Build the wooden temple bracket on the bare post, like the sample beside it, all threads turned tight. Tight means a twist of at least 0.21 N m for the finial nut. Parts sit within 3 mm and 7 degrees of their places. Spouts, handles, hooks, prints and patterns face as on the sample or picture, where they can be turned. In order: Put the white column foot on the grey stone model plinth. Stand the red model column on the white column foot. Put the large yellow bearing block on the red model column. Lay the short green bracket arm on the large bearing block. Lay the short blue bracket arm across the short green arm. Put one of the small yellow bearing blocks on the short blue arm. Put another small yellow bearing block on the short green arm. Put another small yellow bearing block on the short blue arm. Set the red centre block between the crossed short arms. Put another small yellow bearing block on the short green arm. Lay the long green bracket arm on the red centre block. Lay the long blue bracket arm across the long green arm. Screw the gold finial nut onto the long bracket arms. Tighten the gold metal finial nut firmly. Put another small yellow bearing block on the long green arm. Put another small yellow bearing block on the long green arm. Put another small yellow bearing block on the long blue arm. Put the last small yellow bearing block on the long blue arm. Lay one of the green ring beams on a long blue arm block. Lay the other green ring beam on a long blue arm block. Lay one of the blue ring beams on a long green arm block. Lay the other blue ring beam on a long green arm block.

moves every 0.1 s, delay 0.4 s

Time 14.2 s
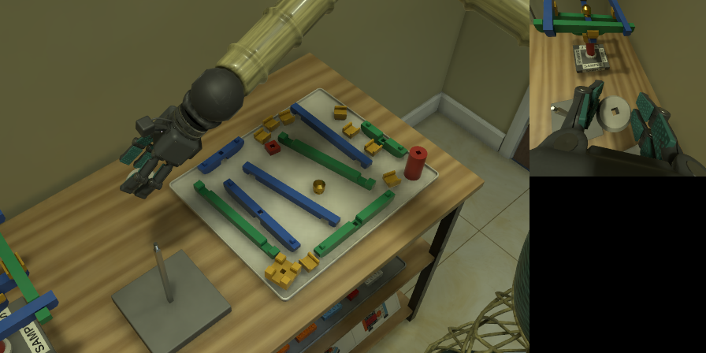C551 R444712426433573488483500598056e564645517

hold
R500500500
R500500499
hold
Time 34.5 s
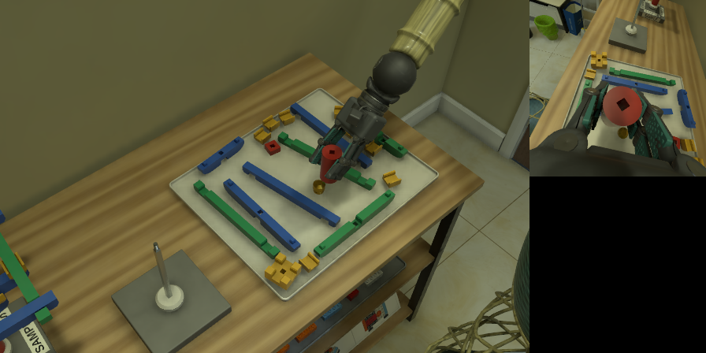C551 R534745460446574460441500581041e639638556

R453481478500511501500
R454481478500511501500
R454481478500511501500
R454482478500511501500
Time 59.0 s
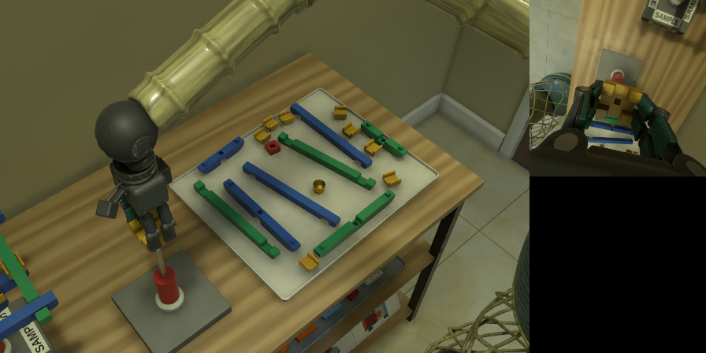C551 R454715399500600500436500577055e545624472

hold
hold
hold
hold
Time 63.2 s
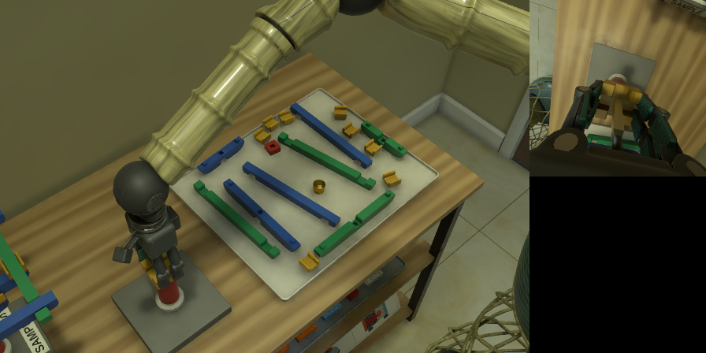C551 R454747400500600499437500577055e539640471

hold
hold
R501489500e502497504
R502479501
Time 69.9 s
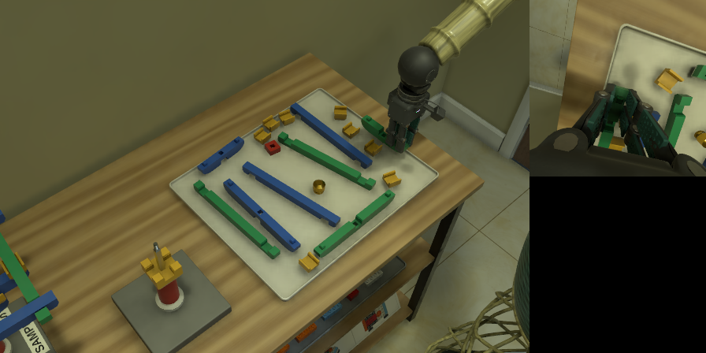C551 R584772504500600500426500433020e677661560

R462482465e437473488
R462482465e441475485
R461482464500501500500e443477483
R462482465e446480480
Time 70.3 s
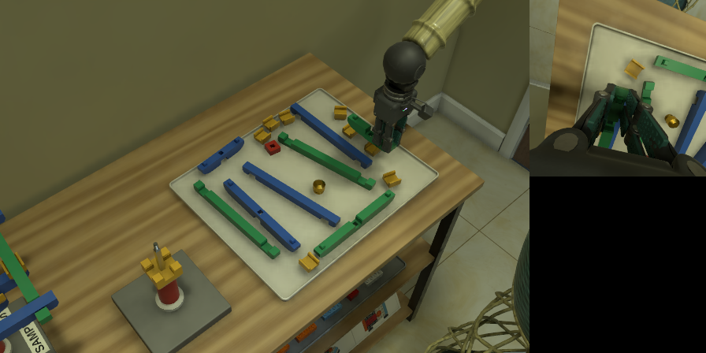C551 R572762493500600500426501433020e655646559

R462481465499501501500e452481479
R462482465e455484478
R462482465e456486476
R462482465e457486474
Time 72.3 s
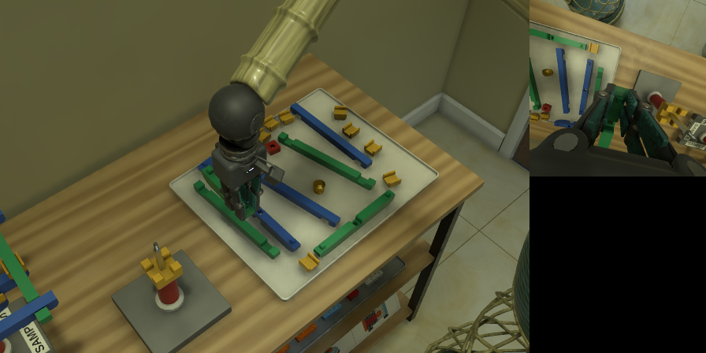C551 R492724419501600500424501436020e563619502

R473487474e485505473
R477489479
R481494484
R486498487
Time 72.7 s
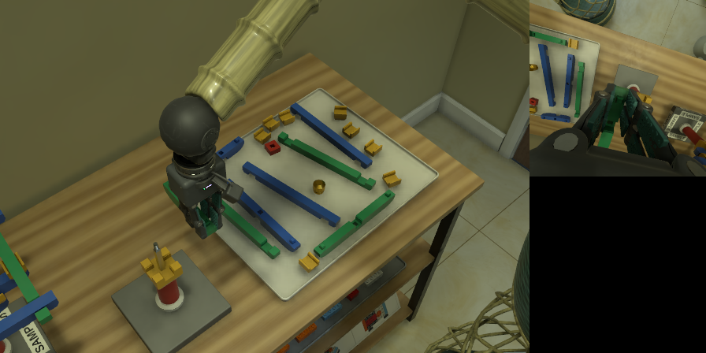C551 R474716403501600500423501436020e553619486

R492507491
R496513497
R499514500499501500500
R500511500
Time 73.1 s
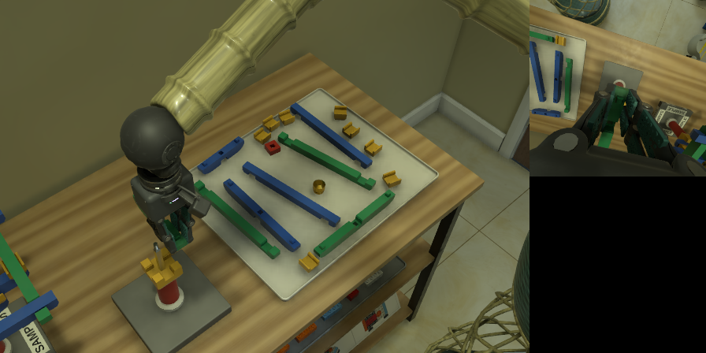C551 R463711393501600500423501436020e547621474

R500507500500500500500
R500503499
hold
hold
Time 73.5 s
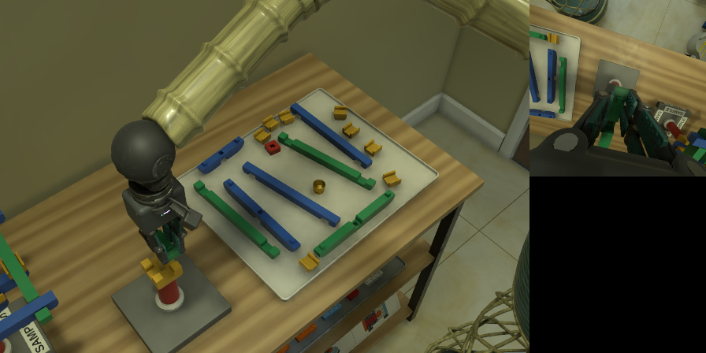C551 R461716391500600500423500437020e544624471

hold
hold
hold
hold
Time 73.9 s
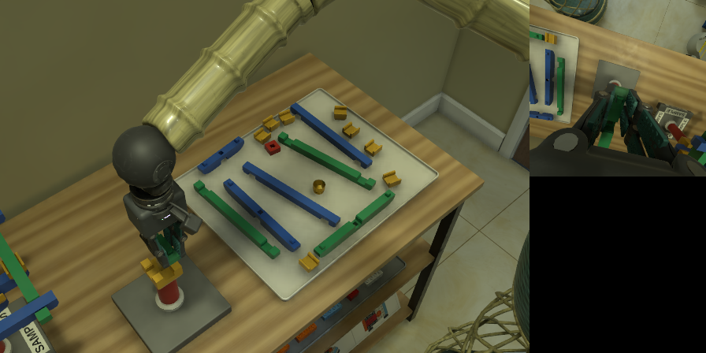C551 R461718391501600500423500437020e544625471

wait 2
R501501500
R501503500e499505503
R500505500500499500500
R500506500
R501505500
R501505499
R500504500
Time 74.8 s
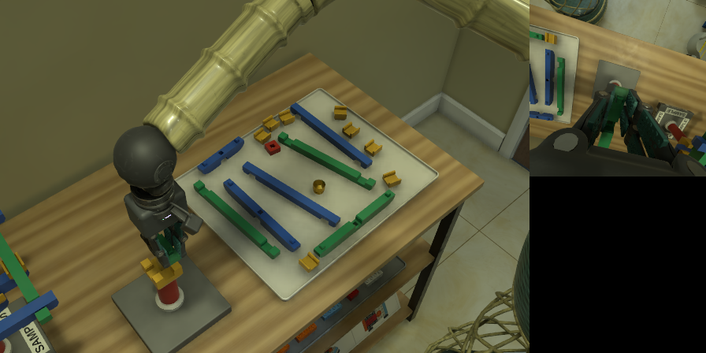C551 R461718391500600500423500437020e544625472

R500502500
hold
hold
R500504499
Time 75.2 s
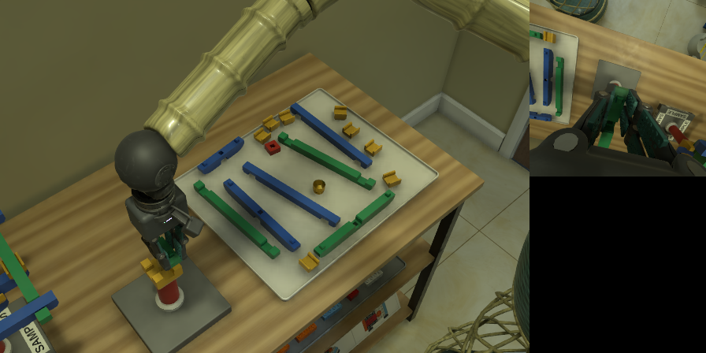C551 R461721391501600500423500436020e543627472

R500510500
R500514500
R500515500
R500520500500500501500
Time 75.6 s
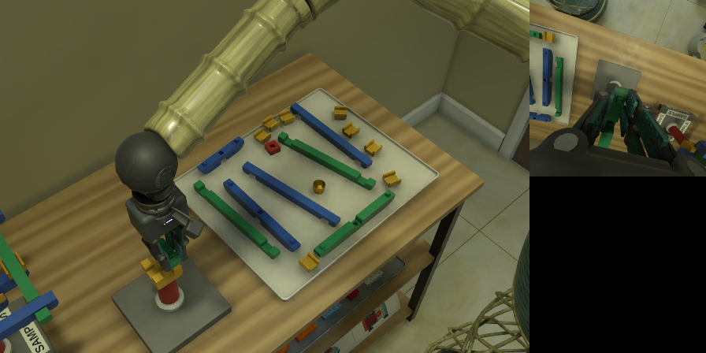C551 R461721391500600500423500436020e543627472

R500526500e495515501
R500526500
R500522501
R500515500
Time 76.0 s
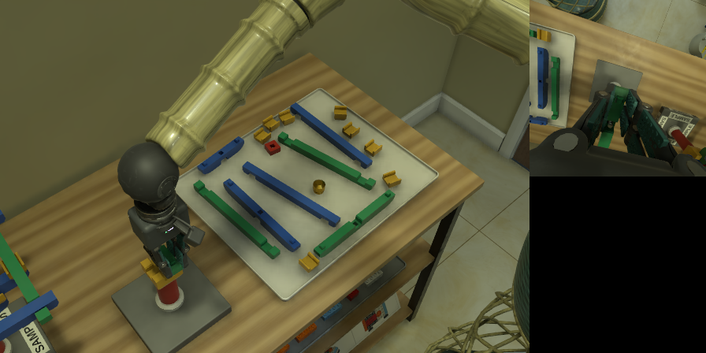C551 R461728391500600500423500436020e542629471

R500511500
R500509500
R500508501
R500505500
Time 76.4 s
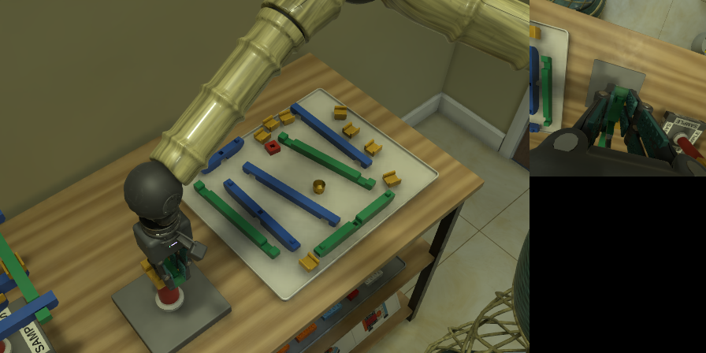C551 R461738391500600499423500436020e540635471

R500502500500500500500
hold
hold
hold
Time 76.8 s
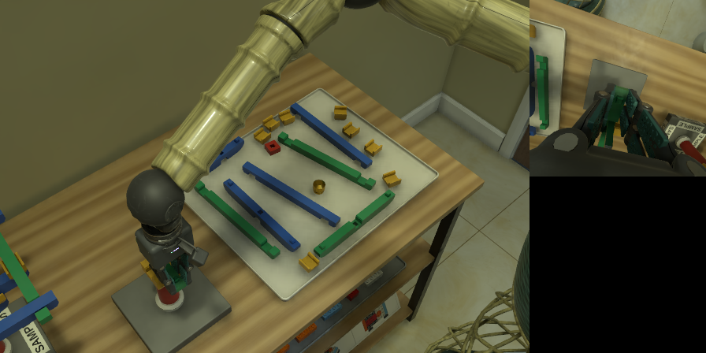C551 R461742391500600499423500436020e539637471

hold
hold
R500500500
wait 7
R500500500500500500510
R500500500500500500508
hold
hold
hold
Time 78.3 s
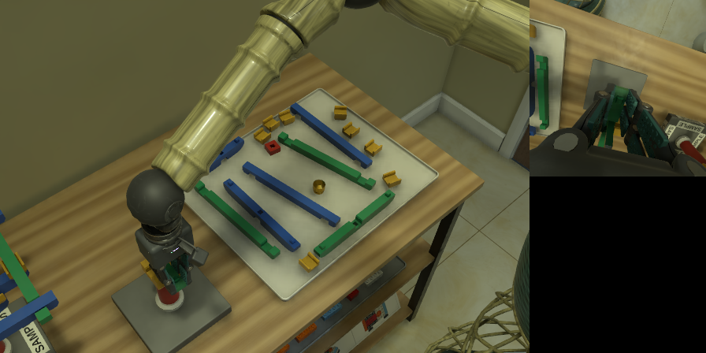C551 R461742391500600499423500436020e539637471

hold
R500491500
R500481501500500500507
R501467503500501500500
R502460506500502500500e509480507
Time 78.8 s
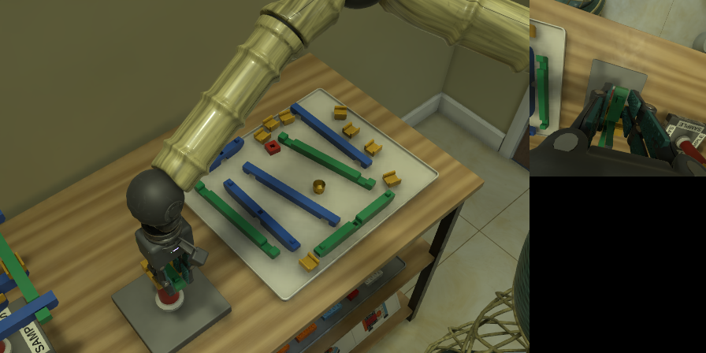C551 R461742391500600499423500436028e539637471

R501462510500504500500e510482510
R501473516500507500500
R501487525500511500500
R502499534500514499500
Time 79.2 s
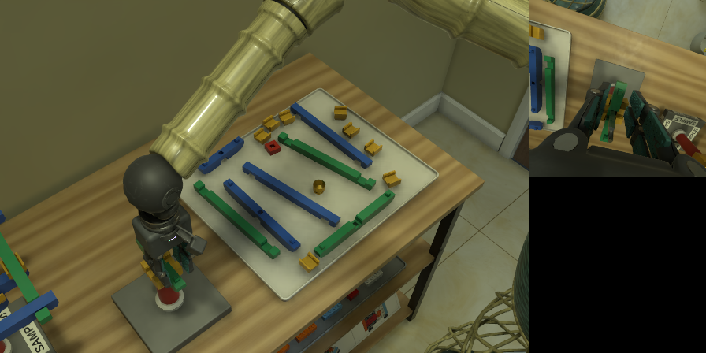C551 R461734391500600499423500436035e541632471

R503509540500516499500e511500524
R503516544500518500500e511503527
R503520545500519500500e511504526
R503521545500519500500e511504524
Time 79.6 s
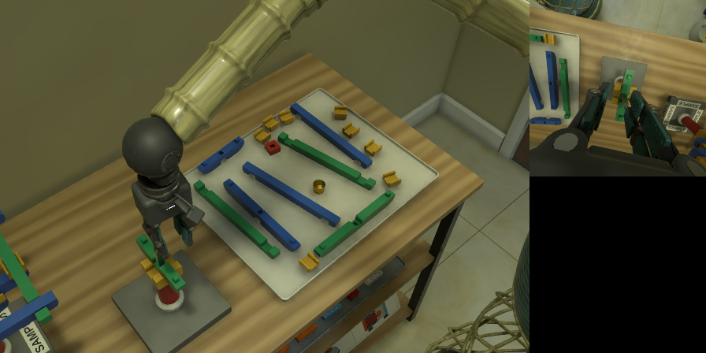C551 R462722400500600500415499447035e546625477

R504522544500518500500e510505522
R504522544501518500500e510506521
R504523545501519500500
R503523545500519500500
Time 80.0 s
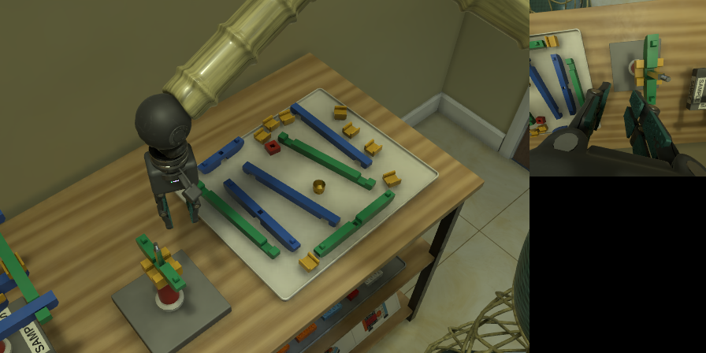C551 R463729420500600499404499472035e551625488

R503522545500518500500
R503523544500518500500e509510519
R503523544501518500500e509512519
R503523544501518500500
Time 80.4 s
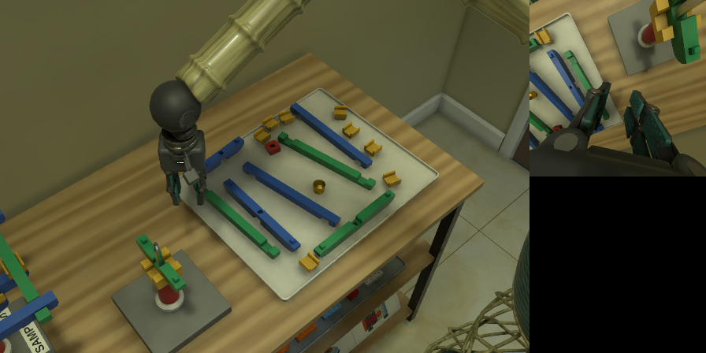C551 R465739439500600500400500500035e555628497

R503522545500519500500
R503521544500519500500
R504522543501518500500e508512515
R504522541501517500500
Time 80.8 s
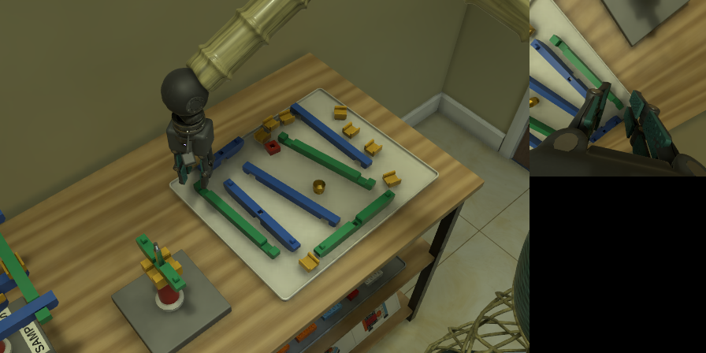C551 R466749459500600500404500527035e560632506

R503519537500515500500
R502515532500513500500
R502514524500510500500
R502515518501508500500
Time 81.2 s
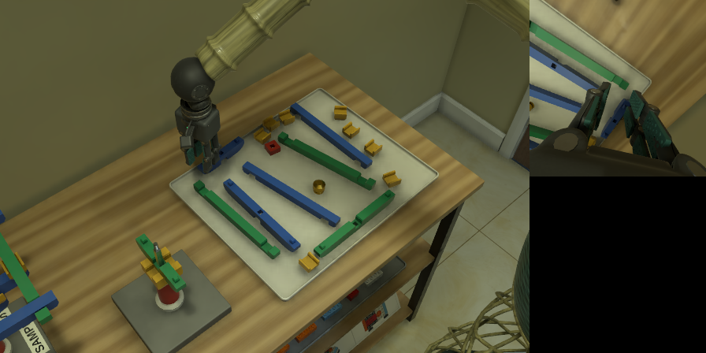C551 R467759478500600500415500553035e563637512

R501517512501505500500e499512503
R500518505
R500516501
R500511499
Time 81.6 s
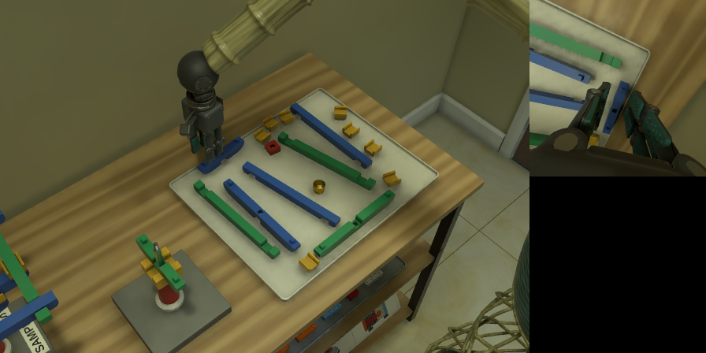C551 R468765490500600500425500566035e565641516

R500505499
R500502500
R500501500
hold
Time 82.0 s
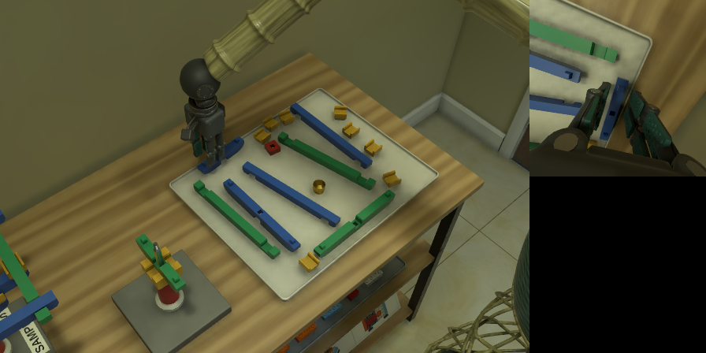C551 R468774493501600500428500570035e564646517

hold
hold
hold
R500506499
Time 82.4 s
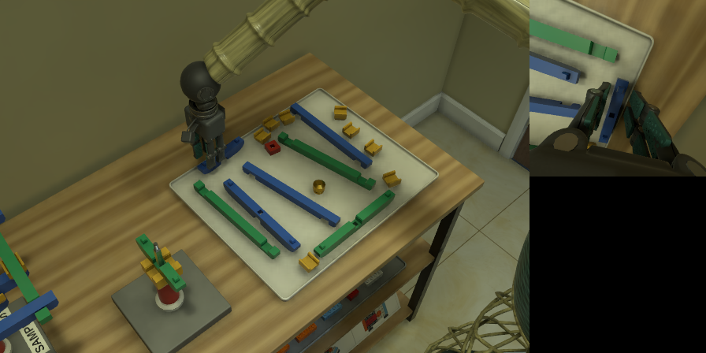C551 R468775493500600501428500569035e564647517

R500512499
R500513499499501500500
R500509500
R500504500500500501500
hold
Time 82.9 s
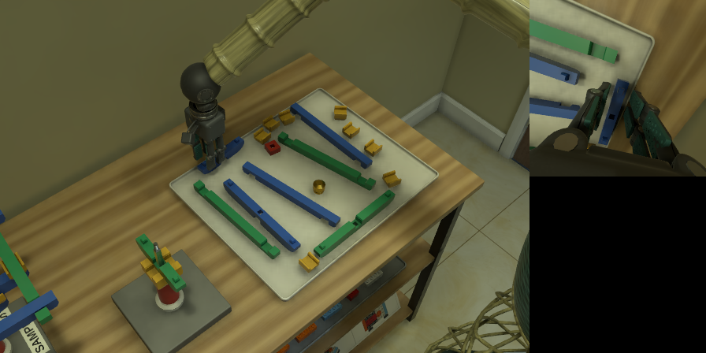C551 R468776493500600501428500569035e563647516

hold
R500500500500500500476
R500500500
hold
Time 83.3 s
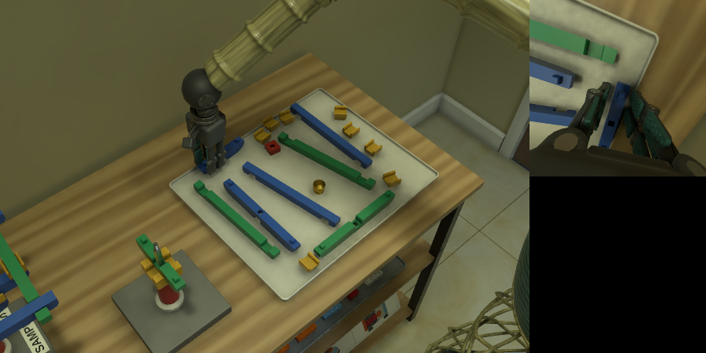C551 R468780493500600500428500570035e562650516

hold
hold
hold
R500490498e502496502
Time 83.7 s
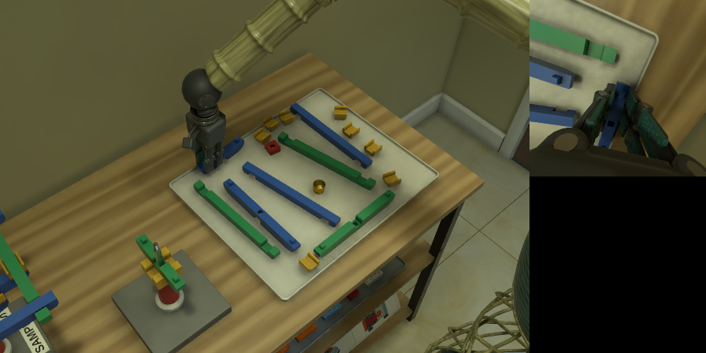C551 R468780493500600500428500570020e562650516

R499479495e504489502
R497470486e502482497
R496467476e499479492
R492467465500501499500e494478485
R491470457500502499500e489479479
R489471453e488481477
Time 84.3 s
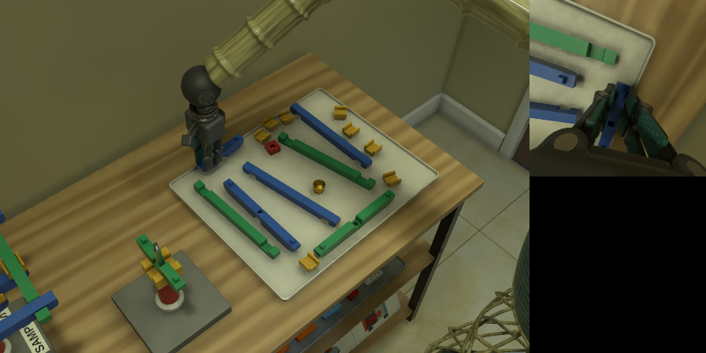C551 R468776492499600500428500570020e563648517

R489471452500501500500e489482477
R490470453500502500500e489482476
R490471453e489483475
R489471453500501500500e489484474
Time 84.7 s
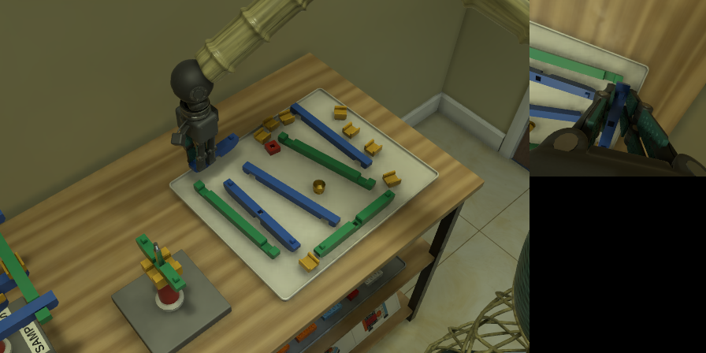C551 R465762478500600500429500571020e561638511

R490471453500501500500e490485474
R490471453500501500500e490486473
R490470453499502500500e490487472
R490471453e490488471
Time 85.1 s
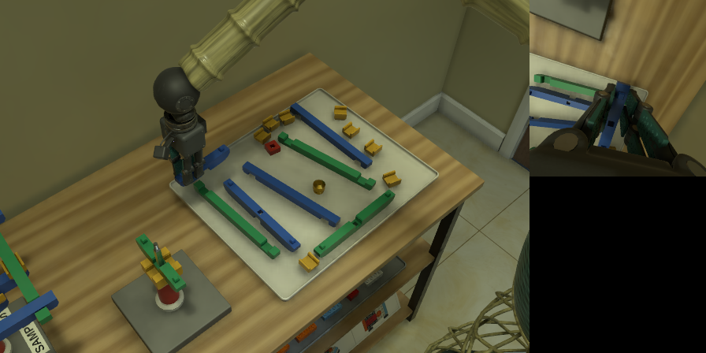C551 R460749458500600500431499572020e556631500

R490471453500501500500e491488470
R489470453500501500500e491489469
R490471453500501500500e491490468
R490472454500502500500e492491468
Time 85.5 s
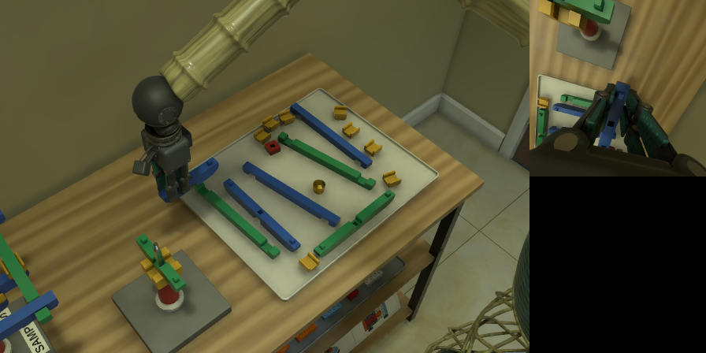C551 R456737438500600500433500574020e551624488

R490472456e493492468
R491475460500501501500e494494472
R493479466500501501500
R495485474
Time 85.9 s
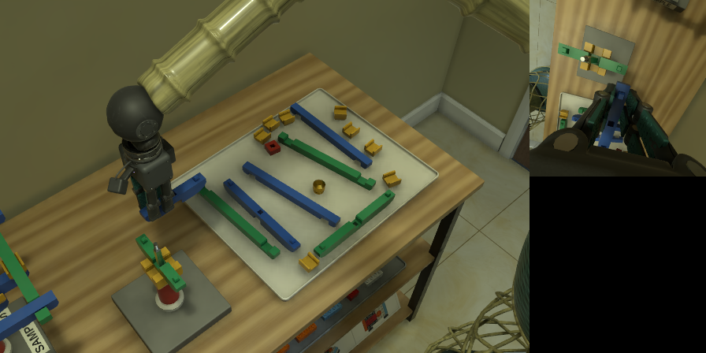C551 R452724417500600500434500575020e547619474

R496493480
R497504488
R498512494
R499514498
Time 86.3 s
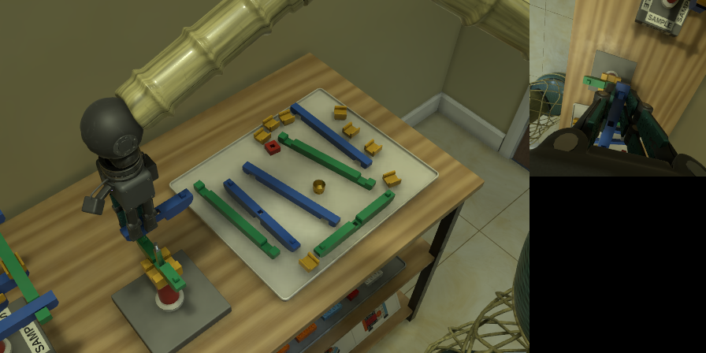C551 R448713400499600501436499576020e544617462

R500511500
R501506500
R501502500
R500501500
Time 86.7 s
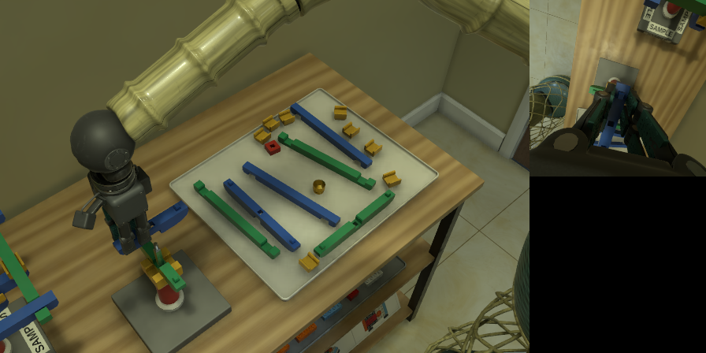C551 R446713394499600501436499577020e543618456

hold
hold
hold
hold
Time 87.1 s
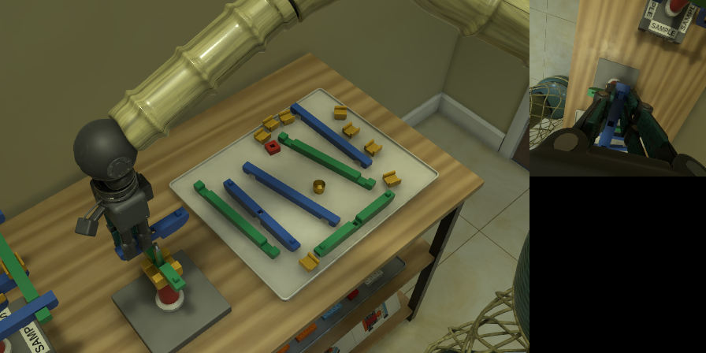C551 R446717394499600500436499577020e542619456

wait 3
R501501500
R501503500
R500504500
R500504499
R500504499
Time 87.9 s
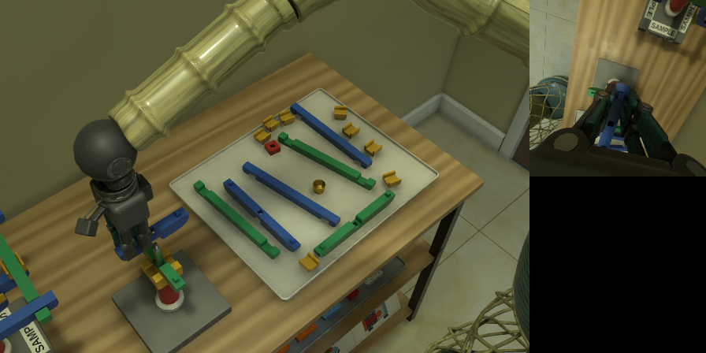C551 R446718394499600500436499577020e542619456

R501504500
R501504500
R500505500499500499500e498507503
R500504500e498507503
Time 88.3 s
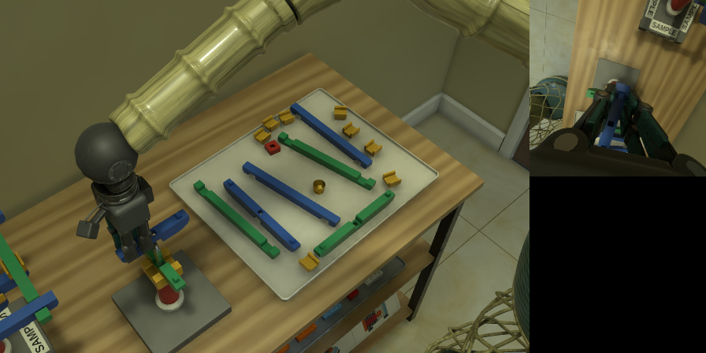C551 R446720394499600500436499577020e542620456

R500502500500500500500e499503502
Re500499500
hold
hold
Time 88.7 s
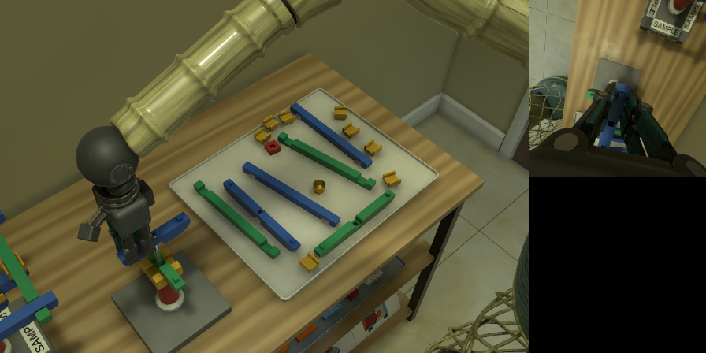C551 R447722394500600500436500577020e541621457

R500505500
R500510500
R500513500
R500515500
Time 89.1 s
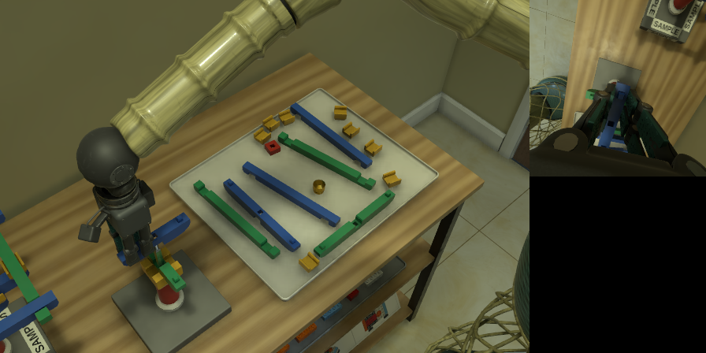C551 R447722394499600500436500576020e541622457

R500521500
R500526500
R500526501e495515500
R500522501e496513501
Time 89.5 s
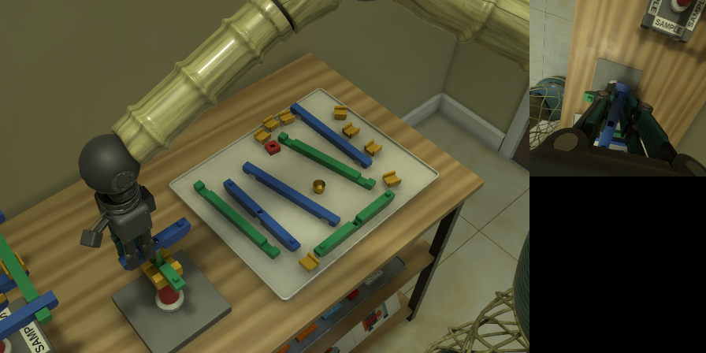C551 R446726394500600500436500576020e540623457

R500515500e497509500
R500510500e498506500
R500509500
R500508500
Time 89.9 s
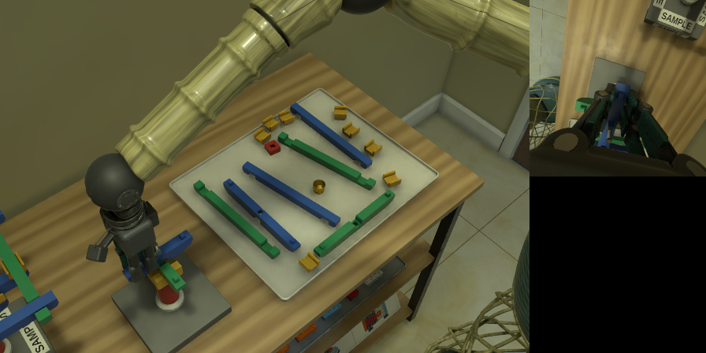C551 R446737394500600500436500577020e538629456

hold
hold
hold
hold
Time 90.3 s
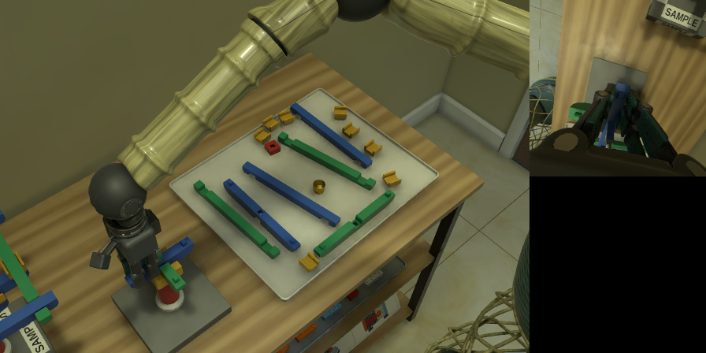C551 R446742394500600500436500577020e537632456

hold
R500500500
hold
hold
hold
R500500500500500500510
R500500500500500500508
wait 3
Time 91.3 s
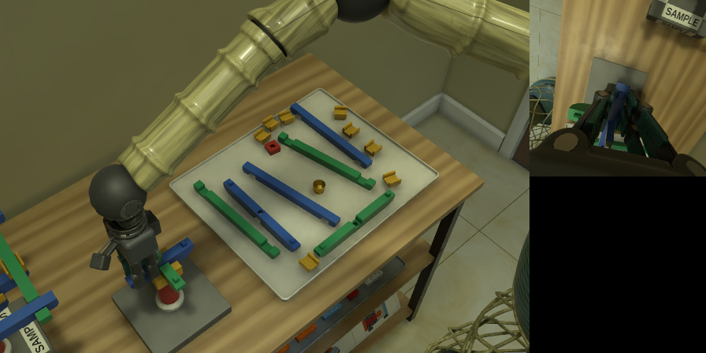C551 R446742394500600500436500577020e537632456

hold
R500491500
R501480501500500500519
R503466504
R505458508e511476511
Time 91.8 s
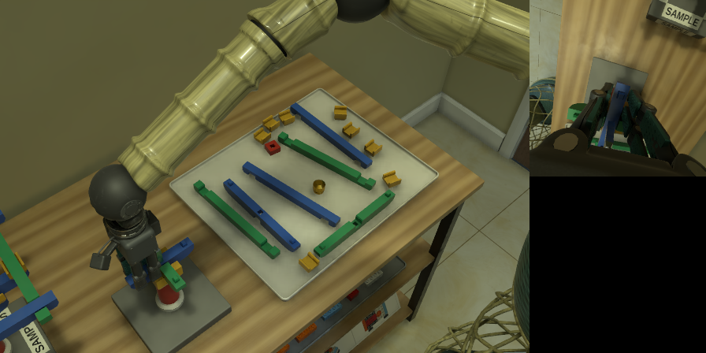C551 R446742394500600500436500577028e537633456

R507462514500501500500e513477516
R511472520e513480519
R516486532500501499500e516483528
R520498541500502499500e517487535
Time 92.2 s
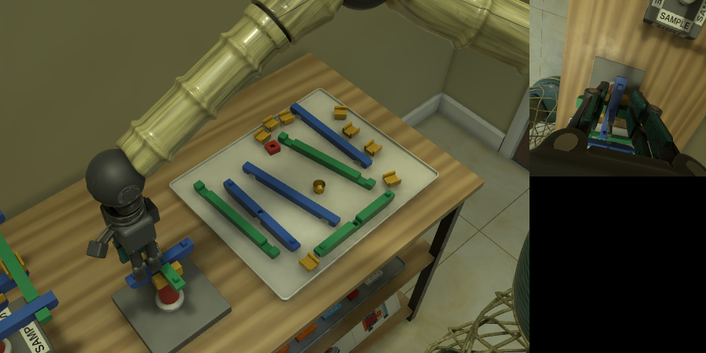C551 R447732395499600500436500577046e539627456

R523507547500502500500e518490538
R524513548500502500500e519493538
R524516547500502499500e518497537
R523516547500502499500e518498535
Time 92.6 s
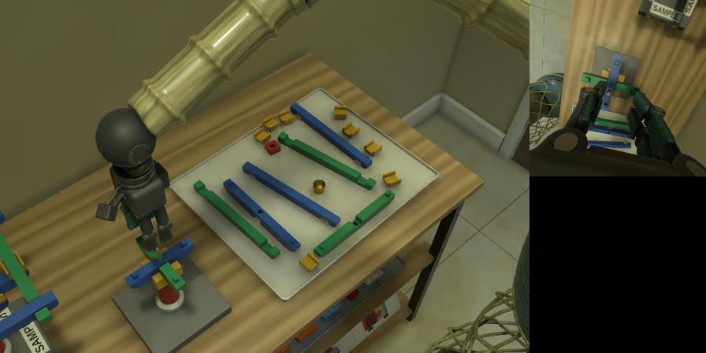C551 R453722406499600500437500578047e545618466

R523517547500502499500e519499534
R523517546500502500500e519501533
R523517547501502500500e520501533
R523517546500502499500
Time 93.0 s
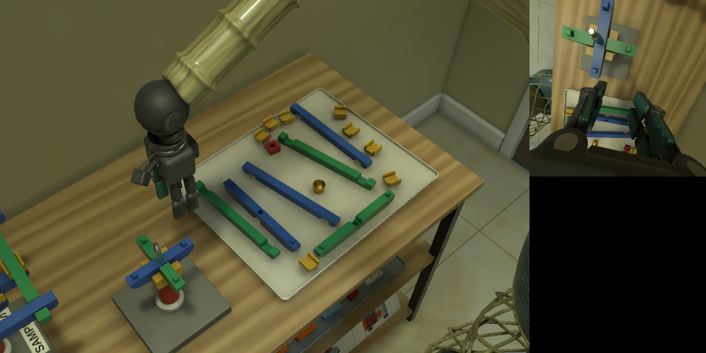C551 R463727427499600500439500580047e553615482

R523517547500502499500
R523517546500502500500e521503529
R523517546501502500500e522505530
R523517547501502500500e522507529
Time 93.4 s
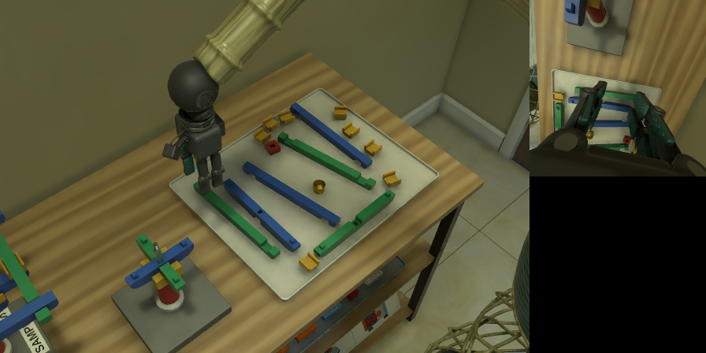C551 R473735447499600500442500581047e562615497

R523517547500502499500e523507527
R523517547500502499500e523507526
R523517546501502500500e523507525
R523517546501502500500e524508525
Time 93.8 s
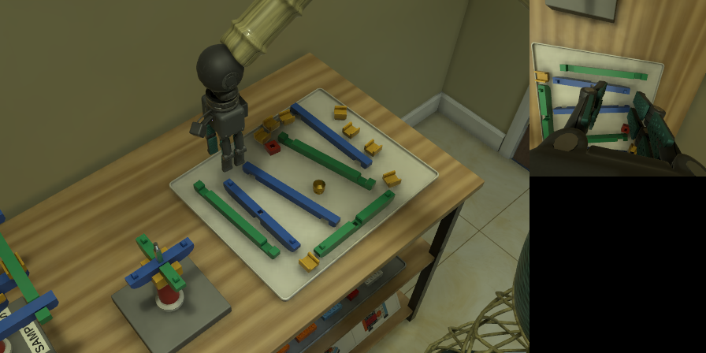C551 R483743468499600500444500583047e571616510

R524517546500502500500e525510525
R523517546500502500500e525509523
R523517546500502499500e524511522
R523517546501502499500e524512521
